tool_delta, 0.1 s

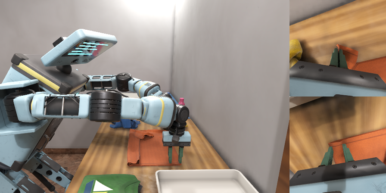R 138 441 748, 0 100 0, -100 0 -3, 31. L 198 432 1004, 44 90 2, -42 22 -88, 2. Base. Camera 455, 0 22 98, 100 -2 0

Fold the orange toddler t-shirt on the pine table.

R500501501500500500495 L500500500500500500498 B500500500
